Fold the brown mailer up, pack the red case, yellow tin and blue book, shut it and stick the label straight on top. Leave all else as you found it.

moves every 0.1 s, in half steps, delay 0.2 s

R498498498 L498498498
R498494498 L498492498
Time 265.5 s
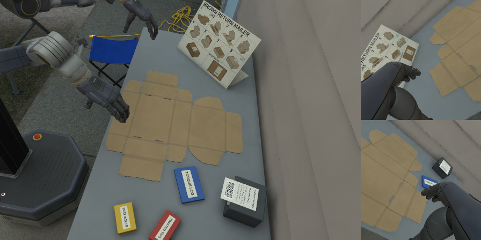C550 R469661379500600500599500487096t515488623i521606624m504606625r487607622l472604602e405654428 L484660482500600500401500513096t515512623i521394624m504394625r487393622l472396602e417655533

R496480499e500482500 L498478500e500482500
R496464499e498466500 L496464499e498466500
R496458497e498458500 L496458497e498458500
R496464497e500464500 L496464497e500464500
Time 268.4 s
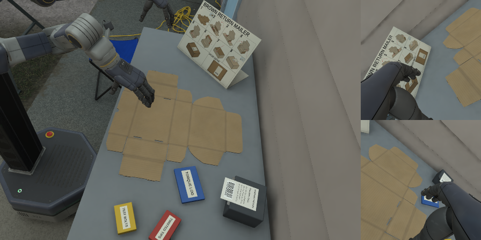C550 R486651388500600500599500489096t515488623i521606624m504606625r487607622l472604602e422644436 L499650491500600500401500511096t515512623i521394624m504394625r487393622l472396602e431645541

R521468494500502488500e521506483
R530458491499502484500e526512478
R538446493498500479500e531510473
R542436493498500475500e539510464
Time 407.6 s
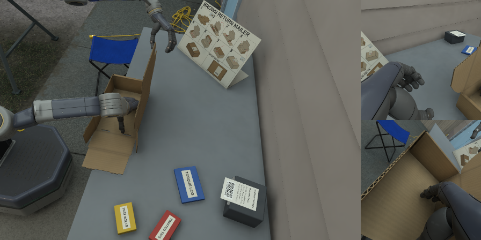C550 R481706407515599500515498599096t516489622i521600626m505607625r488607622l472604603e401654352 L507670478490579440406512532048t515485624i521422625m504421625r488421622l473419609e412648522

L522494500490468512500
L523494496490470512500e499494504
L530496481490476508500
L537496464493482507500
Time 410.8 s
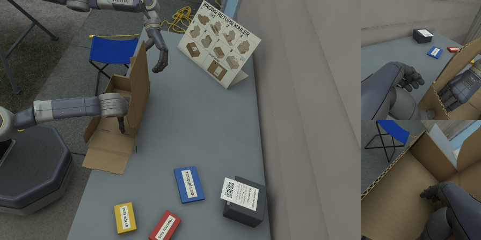C550 R481706407515599500515497599096t516489622i521600626m505607625r488607622l472604603e401654352 L496667444463570439415500552050t517487625i521422625m504421625r488421622l473419609e419646508

L495502493502480500500m500512500r500512500l500511500
L494504491500476500500t499488500i500512500m500512500r500512500l500511500
L498502489500476500500t500488500i500505500m500505500r500505500l500504500
L498502487500476500500t501493500i500505500m500505500r500505500l500505500
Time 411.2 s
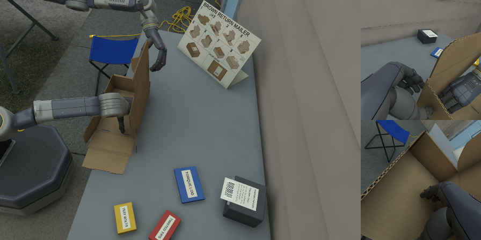C550 R481706407515599500515497599096t516489622i521600626m505607625r488607622l472604603e401654352 L495667443469571437410500545031t515479625i521432625m504432625r488432622l473429609e418648512

Ri501492501 L498504487500474500500t501495498i500503499m500501499r500505500l500507500
L500504486500472500500t501495498i500504499m500501499
L501504484500472500500t501492497i500507498m500504499r500506500l500507500e489506516
Ri501489502 L501504484498474500500t501492499e491502515
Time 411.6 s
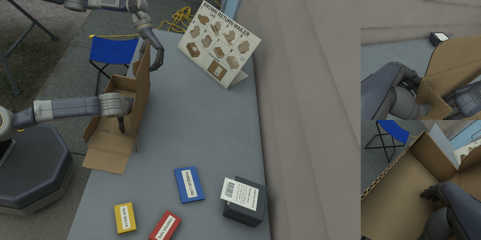C550 R481706407515599500515497599096t516489622i521600626m505607625r488607622l472604603e401654352 L495667441481571432404500528021t514474625i521437625m504437625r488439622l473436609e414652517

Ri501489503 L503502484498476500500t501493499r500504500
L503502484500480500500t501493499r500502499
L503504484500484500500t501492498r500503499l500501500
Ri501492501 L503504484t501491498i500502500m500502500
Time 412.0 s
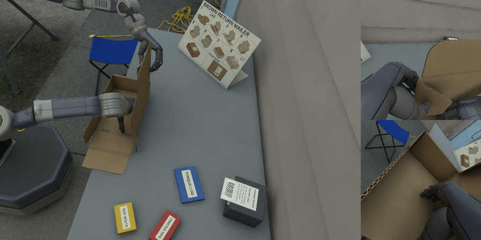C550 R481706407515599500515497599096t516489622i521600626m505607625r488607622l472604603e401654352 L496667439494571430400500510014t515470624i521442624m504441625r487443622l473442609e411653521

Ri501493501 L502504486t501491498i500503500r501503499
L502502490t501492498i499504499m500502499l500501500
Lt502492498i499505499m500503499l499502500
Ri501491502 Lr500502499
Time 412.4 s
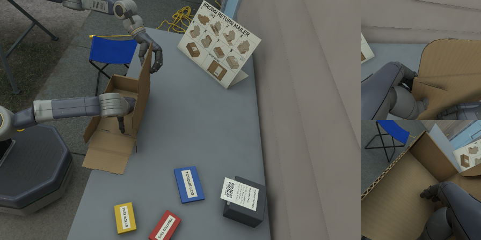C550 R481706407515599500515497599096t516489622i521600626m505607625r488607622l472604603e401654352 L497667438497571429400501505006t515464622i521444624m504442624r487443622l473442609e411653520

Lt501497500i500502500m500501500l500502500
Lt501500500i500501500r500501500
Lt501502501i501500500m500500501
Lt501503501i500499500m500499501
Lt501503501
Li500498501
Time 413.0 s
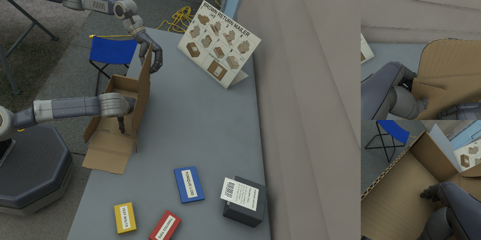C550 R481706407515599500515497599096t516489622i521600626m505607625r488607622l472604603e401654352 L497667437497571429400501505005t514464623i521445624m504443625r487442622l473445609e411653520

Lt501501500
hold
Lt501500500
Lt501500500
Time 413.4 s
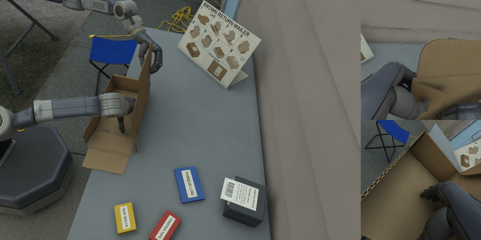C550 R481706407515599500515497599096t516489622i521600626m505607625r488607622l472604603e401654352 L497667437497571429400500505010t514468624i521442625m504442625r488442622l473445609e411653520

hold
hold
Lt501500500
hold
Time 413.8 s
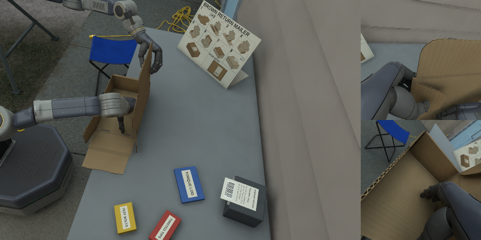C550 R481706407515599500515497599096t516489622i521600626m505607625r488607622l472604603e401654352 L497667437497571429400501505012t514469624i521442626m504442625r488442622l473445609e411653520

hold
hold
hold
hold
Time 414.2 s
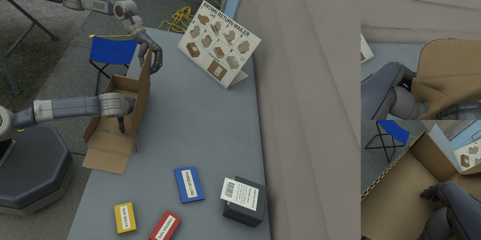C550 R481706407515599500515497599096t516489622i521600626m505607625r488607622l472604603e401654352 L497667437497571429400501505013t514470624i521442625m504442625r488442622l473445609e411653520

hold
hold
hold
hold
Ri502491502
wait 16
Ri501492501
hold
hold
Ri501489502
Ri501489503
hold
hold
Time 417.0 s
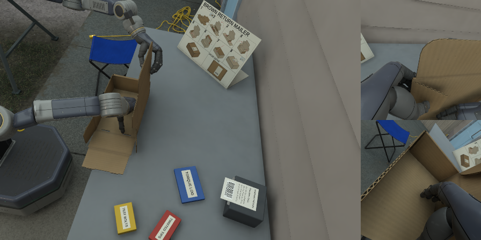C550 R481706407515599500515498599096t516489622i521600625m505607625r488607622l472604603e401654352 L497667437497571429400501505013t514470624i521442626m504442625r488442622l473445609e411653520

Ri501492501
hold
Ri501493501
Ri501492502
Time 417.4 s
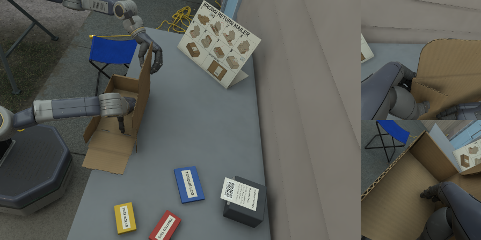C550 R481706407515599500515497599096t516489622i521600626m505607625r488607622l472604603e401654352 L497667437497571429400501505013t514470624i521442625m504442625r488442622l473445609e411653520

Ri501490502
hold
Ri501491502
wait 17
Rt501508503i501492502m499497500r500498500l500498501 L499500504500510500500
Rt500520503i500488500m499488500r500489500l500492504 L497500508500518500500t501505501i500493501m500493501r499494501l498493502
Ri500489500m500487501r500488500l500490505 L498500510500522502500t501520502i500476502m500477502r499482502l497480502
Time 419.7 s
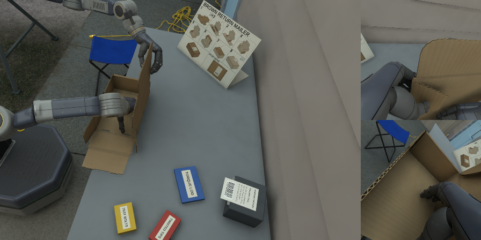C550 R481706407515599500515498599096t516489622i521600626m505607625r488607622l472604603e401654352 L497667437497571429400501505013t514470624i521442626m504442625r488442622l473445609e411653520

Rt500518502m500487501r500489500l500489504 L500500512500524502500t501528501i500468501m500466501r499469501l498466499
Rt500506502i501486501m500488501r500489500l500488502 L500500510500528500500t501528499i500468499m500473500r501467499l500470497
Ri501485501m500488500r500488500l500492501 L500500510500530500500t500521498i500480498m500484499l502476494
Ri501485501m500488500r500489500l500494500 L502500511500530500500t500510498m500490498r501488498l502487495
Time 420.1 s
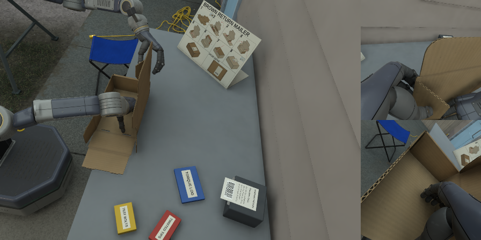C550 R480706407515599499516498599090t514493623i520599625m504596625r488595622l473593608e402654352 L496667439485571431402500520050t515487626i521422628m504422628r486426624l470426612e413653518

Rt501504501i501485501m501488500r500495500l500496500 L504500509500528500500t500503499i500497499
Rt501503501i501485501m500495500r500495500 L505500507502528500500t500499500
Rm500495500 L504498511502526500500
Rm500495500 L506498525500516498500
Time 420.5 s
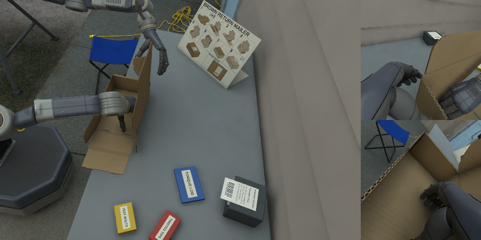C550 R481706408515599500515497599084t514491623i520595625m504585625r488582622l473582609e402654352 L496667442470570435409500542088t515506624i521402626m504403626r488402622l472402606e417649513

R494524487i501485501 L511498543
R490506488 L512496549500500500500
R486486489 L510496546
R485468493t501514502i501493501m500497499r500501500l499501500 L506492544
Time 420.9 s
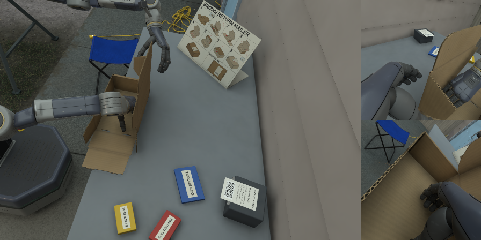C550 R480706409515599500515497599082t514491624i520594625m504581625r488579622l473581609e401654352 L497667448463571440415501553088t515505624i521402625m504401625r488402622l472401605e420644508

R487454496t501529501i500493500m500493499r500499500l499500500 L500488545
R484448497t502540497i500488498m501490497 L492484554503504496500
R485444495t500497498i500497499m500502500r500499500 L488486557506508491500
R477432490502506498500t500492499i500502500m500506501e493476470 L482494535507512483500e495492526
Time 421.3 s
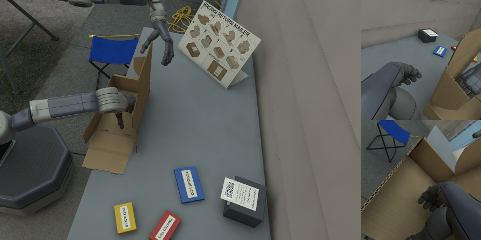C550 R478700407514599499515499599059t515505626i521582626m504576625r488580622l472581609e400653349 L500665458463570440415500553088t515505624i521402625m504401625r488402622l472401605e421640509

R468426484506514499500t499494500i500503501m500506502e483478456 L474502508510518477500
R456450482508522499500t500502500i500502501m500503501 L471504493513522474500
R450480483512530500500i500501500m500501500 L471504491513522472500
R448498483514534499500i500501500 L471504493513522472500
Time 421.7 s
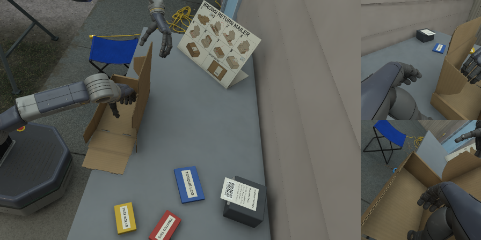C550 R474686405515599500520497598051t515512625i521578625m504578625r488579622l472581609e398648341 L497664467466578447421507561088t515505624i521402625m504401625r488402622l472401605e418639515

R450502485514534499500 L470504495513522474500
R450502485512534500500 L468506494513522474500
R450502485512534500500 L469506492513522474500
R450502485514534499500e437532475 L471506493513522474500
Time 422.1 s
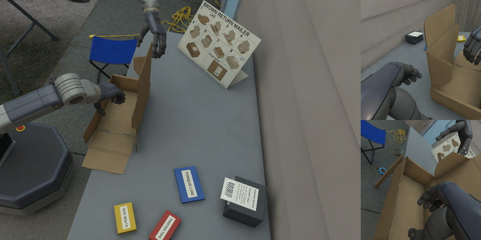C550 R463683402517598505543488589048t515515625i521578626m504579625r488579622l472581609e385656331 L492666466476589460435515574088t515505624i521402625m504401625r488402622l472401605e415643520

R450502487514534499500 L472506495513522474500
R450502485513534498500 L470506495513522474500
R450502485513534498500 L470506495513522474500
R450502487512534500500 L470506495511524473500
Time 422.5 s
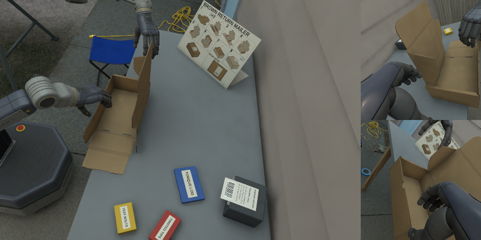C550 R454684399519598510562480576048t515515625i521578626m504579625r488579622l472581609e371663325 L487667465487595471449519584088t515505624i521402625m504401625r488402622l472401605e411647524

R450504487512534500500 L470506495511524473500
R450504485513534498500 L470506495513522474500e483508517
R450502485514534499500 L470508497513522474500
R450502487514534500500 L468506496513522472500
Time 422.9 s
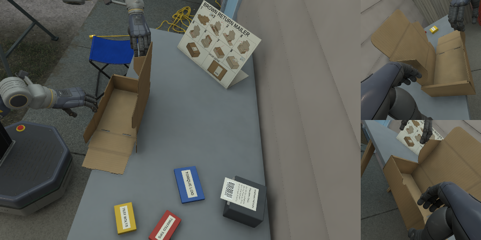C550 R442684395524596514581472552048t515515625i521578626m504579625r488579622l472581609e355674327 L481669464505598482471519594088t515505624i521402625m504401625r488402622l472401605e408651527

R450506485512534500500e429544546 L468508494513522472500
R455520482510530500500e418536548 L470508495513522474500
R461534477508526499500e412518539 L473508493513522474500
R478548476506516499500e427486499 L473510481511522473500
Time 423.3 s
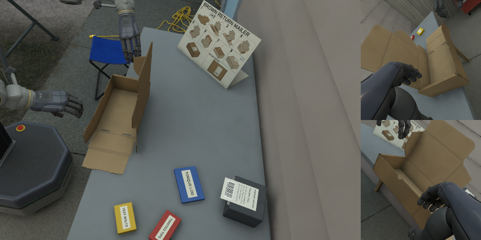C550 R432685392529594518591467526048t515515625i521578626m504579625r488579622l472581609e338685336 L475671463524597490491513599088t515505624i521402625m504401625r488402622l472401605e403654531

R492560476e454462461 L476512461510520477500
R502562480e479460456 L490514429509512485500
R506556487e496470467 L503516403503506492500
R510552492e505478474 L509518394
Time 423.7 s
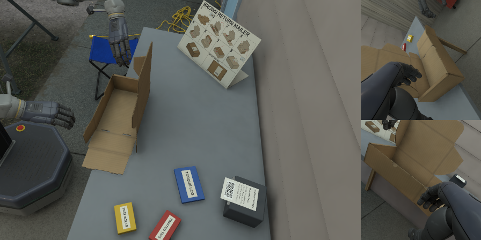C550 R427693388533593518593465512048t515515625i521578626m504579625r488579622l472581609e322683337 L471673460539592492507505600088t515505624i521402625m504401625r488402622l472401605e401657532

R511546496e511488482 L512520399
R506526501e510494492 L517538416
L525558437
L526568466
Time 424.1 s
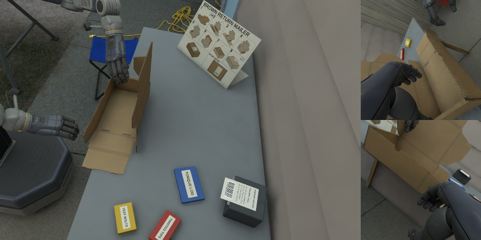C550 R429707385532593518593465513048t515515625i521578626m504579625r488579622l472581609e322678331 L472677437543590493512502599088t515505624i521402625m504401625r488402622l472401605e409656521

L524568488
L522562500
L520554500
R498500500 L516548499e500510486
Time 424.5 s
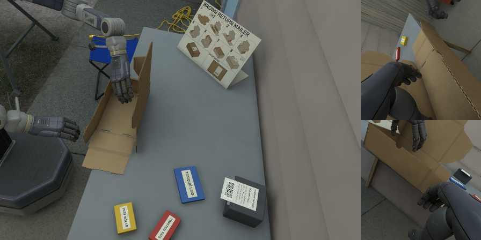C550 R430708385532593518593465512048t515515625i521578626m504579625r488579622l472581609e323678331 L478691428543590493511502599088t515505624i521402625m504401625r488402622l472401605e411660513

L514544499
L508538501
L502530500
L500526500
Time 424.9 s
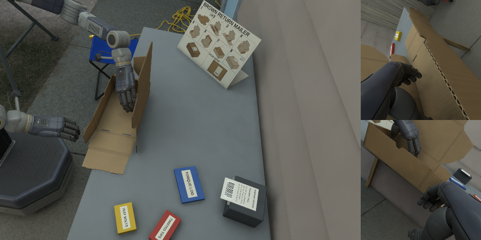C550 R430708385532593518593465512048t515515625i521578626m504579625r488579622l472581609e322678331 L482702427543590493511502599088t515505624i521402625m504401625r488402622l472401605e411663509

L498530502
L499532504
Lt503499500
Lt505498501
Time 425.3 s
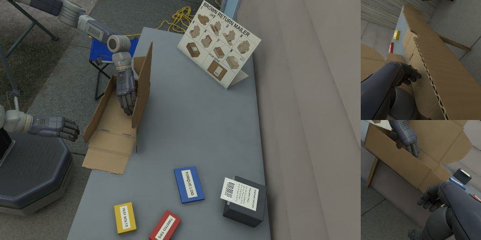C550 R429707385532593518593465513048t515515625i521578626m504579625r488579622l472581609e323678331 L482706427544589492511503599089t512506624i519402625m504401625r488402622l472401605e410665508

Lt506498501
Li504499500
Lt507498501
R506500501 Lt508498501i505499501
hold
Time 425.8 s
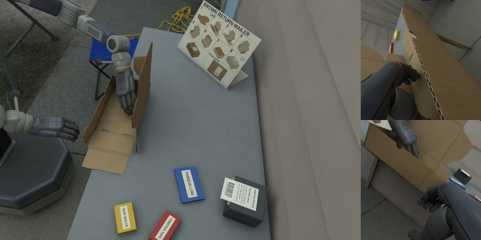C550 R429708385532593518593465512048t515515625i521578626m504579625r488579622l472581609e323678331 L482706427545589492511503599089t511506624i518402625m504401625r488402622l472401605e410666508

L502530502t508497501i505499501
Lt509498501i506499500
R504500499
Lt509497501i506499499
R511502494
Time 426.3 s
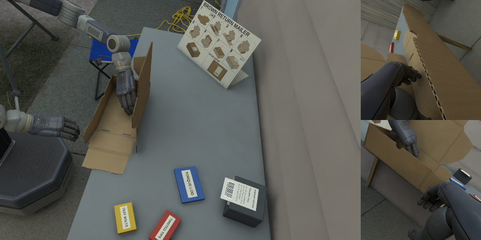C550 R429707386532593518593465513048t515515625i521578626m504579625r488579622l472581609e323678331 L483705427545589492511503599088t513505624i520402626m504401625r488402622l472401605e410666508

R524500482 Lt509497500
R535500474500502502500
R542498471500504502500 Lt509497501
R543498477502510500500 Lt509496501
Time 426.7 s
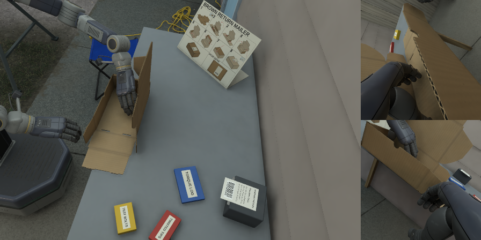C550 R431707385532593518593465513048t515515625i521578626m504579625r488579622l472581609e325677329 L483705427545589492511503599089t514505624i521402625m504401625r488402622l472401605e410665508

R543496487504518503500 Lt510496501
R541496499506526503500
R537496507508530503500
R536496513507532505500
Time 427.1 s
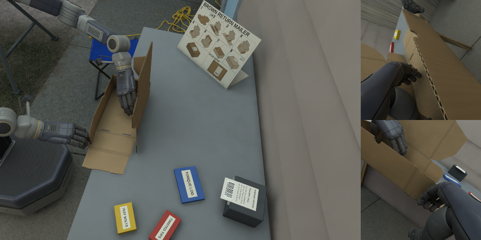C550 R441707379532593517594467505048t515515625i521578626m504579625r488579622l472581609e332680330 L483705427545589492511503599089t514506624i521402625m504401625r488402622l472401605e410665508

R537496519507532507500 Lt510496501
R534496524505532507500 Lt510495501i505500501
R532494528504532509500
R529494534504530511500i500502500
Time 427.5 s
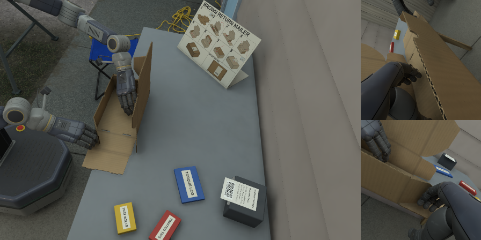C550 R448705381532594515594471481047t515515625i521577626m504578625r488579622l472581609e341690345 L483705427545589492511503599089t514505624i521401625m504401625r488402622l472401605e410665508

R526494537504530511500
R520494534504526509500 Lt510496502i504501500
R515494529504520509500i501502500
R509496518503512507500i501502500 Lt511495502
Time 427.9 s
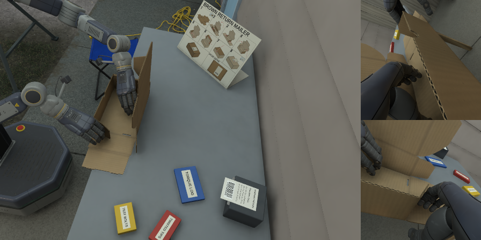C550 R454704388528595511589479458048t515515625i520577625m504579625r488579622l472581609e357691351 L483705427545589492511503599088t515505624i521401626m504401625r488402622l472401605e410665508

R504498509
Lt504496501i501502500m500501500
Lt501492501i500505501m500503500
Lt501486502i500508501m500504500
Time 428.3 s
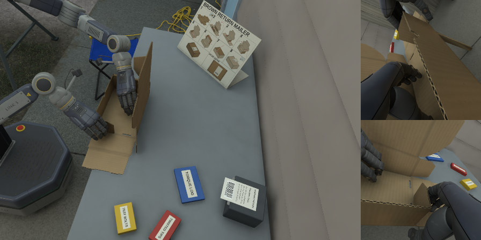C550 R456703392524596511584484449048t515515625i521579625m504579625r488579622l472581609e365689353 L483705427545589492511503599088t515505625i521402625m504401625r488402622l472401605e410665508

Lt502485502
Lt503488502i502506501
R502502502 Lt503491501i502505501m500499500
Lt504493501i502504501
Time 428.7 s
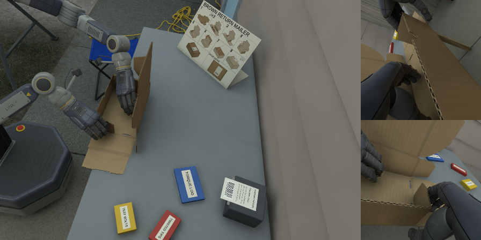C550 R456703392524596511585484449049t515515625i521579625m504579625r488579622l472581609e365689353 L482706427545589492511503599086t512505625i519402625m504405625r488402622l472401605e410666508

Ri501499499 Lt504495501i502503501m500498500
Lt504496501i503502501
Lt504497501m500498500
Ri500499500 Li503501501
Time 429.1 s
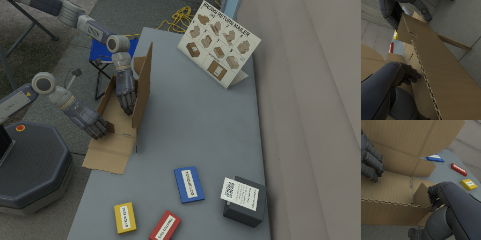C550 R456703392524596511585484449049t515515625i521580625m504579625r488579622l472581609e365689353 L482706427545589492511503599087t511505624i518402625m504404625r488402622l472401605e410666508

R502502500t500505500i500496501m500496501r500496500l500495500 Lt504498500
R506502503500492502500t500513500i499489501m500488501r500488500l500487500 Lt504498501
R509502508499484504500i500488500m500488500r500488500l500487500 Lt504497501
R509500508499480506500t500511500i500487500r500492500l500494500e511486482
R506498509499478508500t500499499i500493499m500494499r500495500l500496500
